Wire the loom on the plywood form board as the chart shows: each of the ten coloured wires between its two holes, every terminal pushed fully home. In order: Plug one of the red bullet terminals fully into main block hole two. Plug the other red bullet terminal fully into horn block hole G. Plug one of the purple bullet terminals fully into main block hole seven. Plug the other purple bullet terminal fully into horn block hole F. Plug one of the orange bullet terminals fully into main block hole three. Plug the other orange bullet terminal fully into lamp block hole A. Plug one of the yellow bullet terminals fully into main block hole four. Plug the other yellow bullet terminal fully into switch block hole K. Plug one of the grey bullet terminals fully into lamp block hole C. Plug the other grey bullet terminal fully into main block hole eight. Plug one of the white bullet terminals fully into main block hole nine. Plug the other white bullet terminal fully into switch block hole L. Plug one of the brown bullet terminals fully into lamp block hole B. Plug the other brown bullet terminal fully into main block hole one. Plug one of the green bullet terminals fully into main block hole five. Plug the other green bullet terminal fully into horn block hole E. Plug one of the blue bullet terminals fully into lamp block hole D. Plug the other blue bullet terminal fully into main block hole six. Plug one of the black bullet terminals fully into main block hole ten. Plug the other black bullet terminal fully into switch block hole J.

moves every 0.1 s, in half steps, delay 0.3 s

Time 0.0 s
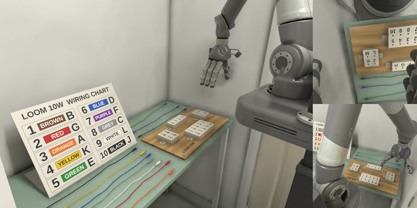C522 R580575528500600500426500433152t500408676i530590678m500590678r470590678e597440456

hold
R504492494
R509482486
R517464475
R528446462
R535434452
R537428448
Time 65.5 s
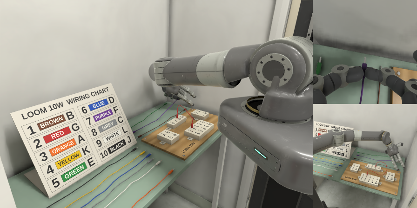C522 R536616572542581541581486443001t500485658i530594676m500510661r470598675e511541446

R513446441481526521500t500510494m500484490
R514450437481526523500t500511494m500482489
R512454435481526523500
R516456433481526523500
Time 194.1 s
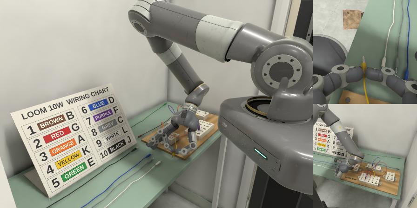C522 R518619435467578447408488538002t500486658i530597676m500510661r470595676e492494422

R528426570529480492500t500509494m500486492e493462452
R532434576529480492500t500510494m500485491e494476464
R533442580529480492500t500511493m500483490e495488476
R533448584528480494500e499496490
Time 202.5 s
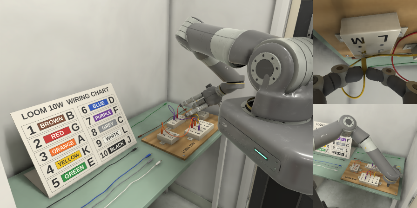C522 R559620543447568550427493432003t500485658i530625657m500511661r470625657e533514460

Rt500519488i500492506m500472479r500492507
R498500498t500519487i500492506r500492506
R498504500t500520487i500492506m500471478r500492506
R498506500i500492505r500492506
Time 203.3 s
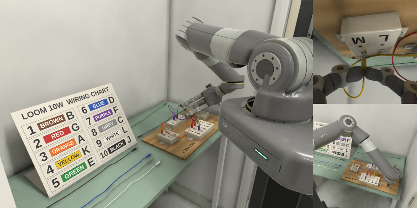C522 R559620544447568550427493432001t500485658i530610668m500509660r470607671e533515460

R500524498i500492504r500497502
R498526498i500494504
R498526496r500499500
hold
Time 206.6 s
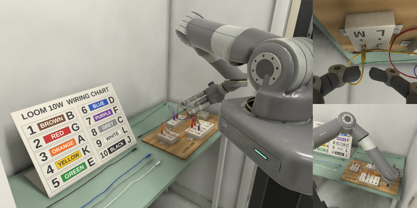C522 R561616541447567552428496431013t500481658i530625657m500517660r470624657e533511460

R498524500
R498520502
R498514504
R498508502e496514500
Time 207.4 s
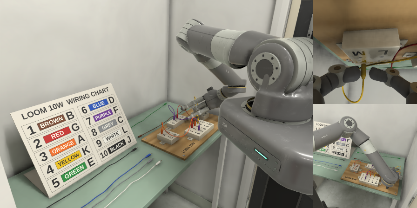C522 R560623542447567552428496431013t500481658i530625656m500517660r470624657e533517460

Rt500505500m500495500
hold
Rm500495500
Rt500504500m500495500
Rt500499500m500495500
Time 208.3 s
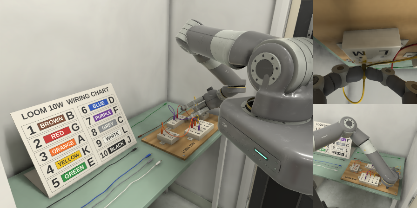C522 R560623542447567552428496431002t500484658i530625656m500510661r470624657e533517460

R500492500t500525483i500491508m500466470
R500490500t500525482i500492506m500465469r500492506
R500486500t500525481i500494505m500464468r500492506
R498482500t500525481i500495504m500463468r500492506
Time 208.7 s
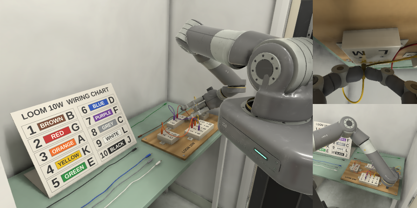C522 R560623542447567552427496431001t500486659i530617664m500510661r470619662e533516460

R498482500t500526481i500493505m500462467r500492505
R500484500i500495503r500492505
R500490498i500498501r500492505
R500490498t500526480i500501499r500492505
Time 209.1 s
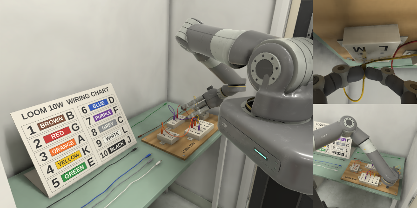C522 R560621542447567552427497431000t500486659i530610669m500510662r470610668e533515460

R500484498
R500478500
R500476500t500528477m500462467
R500478500
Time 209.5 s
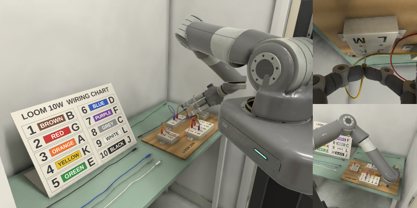C522 R560618542447567552427497431000t500486661i530603673m500508661r470601674e532512460

R500482500
R500490500
hold
hold
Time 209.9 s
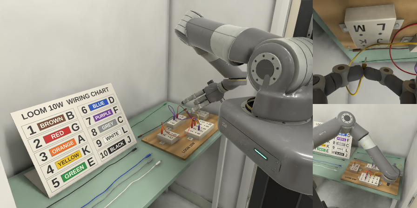C522 R560613542447567552427497431000t500485661i530603673m500508661r470600675e531509459

R502512498508500498500t500527478i500504497m500464469r500499500
R504524496514500495500t500524481m500468474
R506528494516500493500t500521484m500472479r500499500
R506524494516500495500t500520486m500474482r500497501
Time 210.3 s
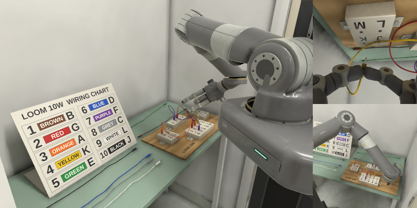C522 R560614542447566554428498431000t500485661i530603673m500508661r470599675e531509459

R504520496510500497500t500519487m500476483
R502514500t500518487m500477484r500497501
Rt500517488m500478485r500498501
R498502500
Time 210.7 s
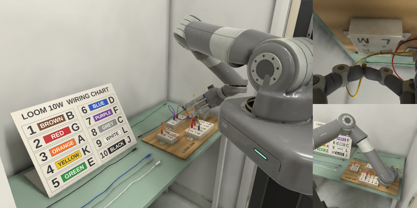C522 R561619541450562560428508431000t500485661i530601674m500508661r470597676e531514459

R496500504m500479486
R492500506
R490500507t500516489
R490500507m500480487
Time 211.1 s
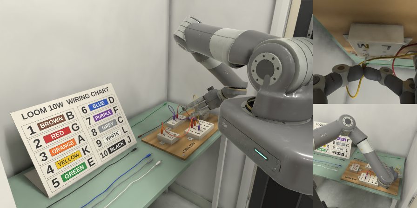C522 R561620542450562560428509431000t500485661i530601674m500508661r470595676e530515459

R489498509i500506496
R487500511
R487500509502504502500
R490498505
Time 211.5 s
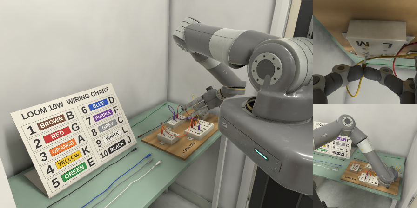C522 R560620543450562560429509430000t500485661i530603674m500508661r470595676e530515459

R494498500
R498496498
R502494494
R506492492
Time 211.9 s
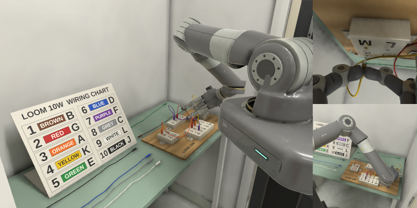C522 R560620543449562560430510430000t500485661i530603673m500508661r470595676e530515459

hold
R504498498e498504500
hold
hold
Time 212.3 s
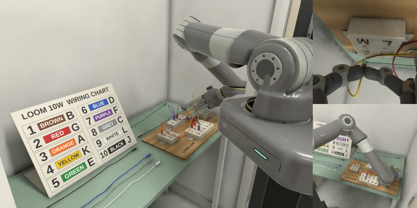C522 R560619542450562561428509431000t500485661i530602674m500508661r470595676e530514459

R502500496494502508500
R504500492487504513500
R507500490485506519500
R505502488483506523500
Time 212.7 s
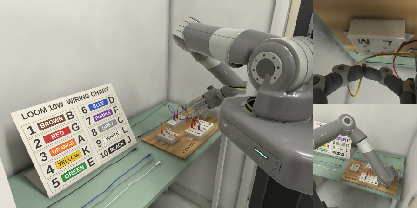C522 R561619542449562560427506432000t500485661i530602674m500508661r470595676e531514459

R503504488485506519500
R498506492489506513500
R494504498494502508500
R494502504
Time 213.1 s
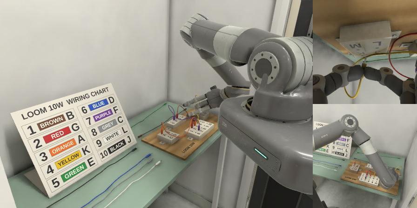C522 R562619539443560556424487436000t500485661i530602674m500508661r470595677e538512462

R492500508498500500500
R485500509
R483500511
R485500513
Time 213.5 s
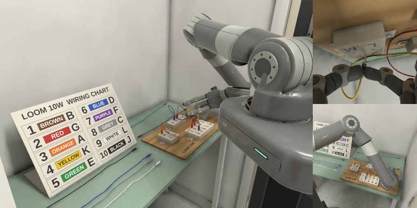C522 R560620540441560554424483437000t500485661i530602674m500508661r470595677e539512462

R485500513
R485500511
R487500509
R492498508
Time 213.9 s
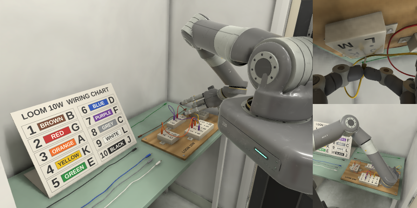C522 R557620542442561554424482437000t500485661i530602674m500508661r470595677e537512462

R502498504504500498500
R512498501506498494500
R518498497507496490500
R518498497509496488500
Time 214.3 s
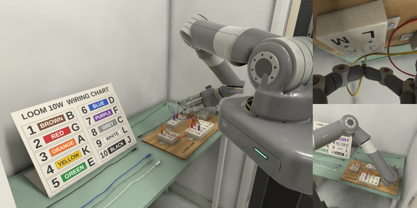C522 R555620544442560555424484437000t500485661i530602674m500508661r470595677e536512461

R516498495513494487500
R513498491515494485500
R509498488513496485500e473510490
R505502488511496485500e473512490
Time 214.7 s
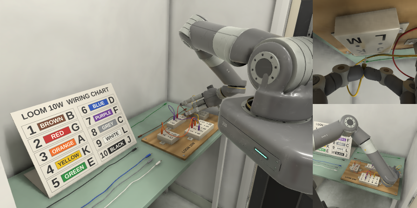C522 R559619544445561557425495434000t500485661i530603674m500508661r470595677e535513461

R500504492509496490500
hold
hold
hold
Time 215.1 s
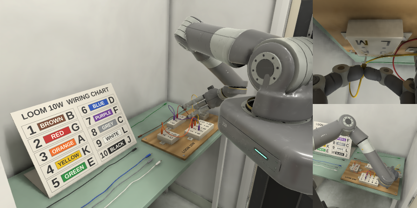C522 R560619542449561560427506431000t500485661i530602674m500508661r470595677e531514459

R498500500502500498500
hold
R500504500
R500508500
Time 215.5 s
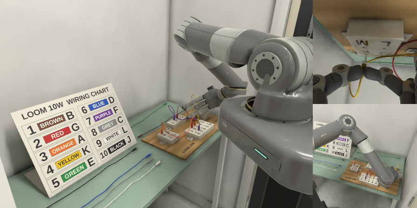C522 R560619542449561561428508432000t500485661i530602674m500508661r470595677e531514459

R500508500
R500506500
R500504500
R500504500
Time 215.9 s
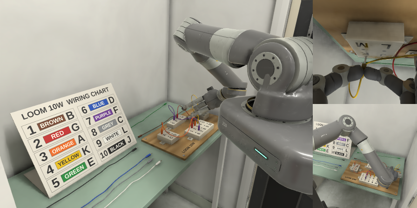C522 R560620542449561561428508432000t500485662i530602674m500508661r470595677e531515459

Rm500485491
hold
hold
hold
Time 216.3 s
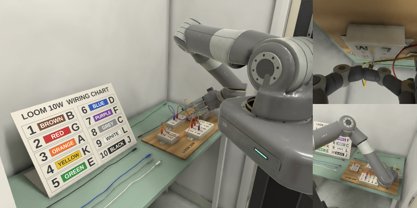C522 R560621542449561561428508432000t500487660i530602674m500504658r470595677e531516460

hold
hold
hold
hold
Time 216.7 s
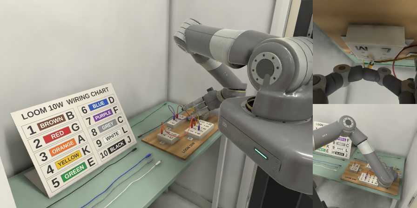C522 R560621542449561561428508432000t500487660i530602674m500504658r470595677e531516460

hold
hold
hold
hold
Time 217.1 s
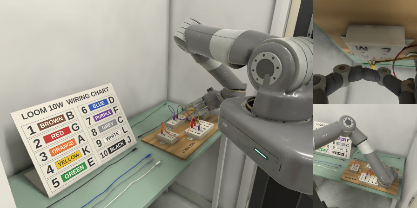C522 R560621542449561561428508432000t500487660i530602674m500504658r470595677e531516460

hold
hold
hold
hold
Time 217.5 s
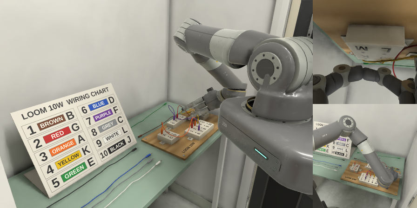C522 R560621542449561561428508432000t500487660i530602674m500504658r470595677e531516460

hold
hold
hold
hold
